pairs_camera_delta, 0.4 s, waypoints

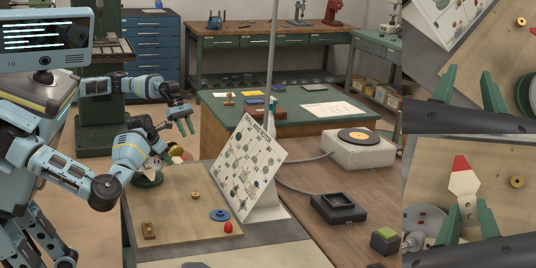R -128 101 1810, 43 65 63, 59 33 -74, 25. L -55 -5 2006, 39 91 -14, -76 23 -61, 35. Base. Camera 933, 3 -92 -38

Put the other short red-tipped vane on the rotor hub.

R: position x=-46 y=-32 z=+67 rotation rx=-0.6 ry=+17.9 rz=+7.4 grip=-25 | L: position x=+0 y=+0 z=+0
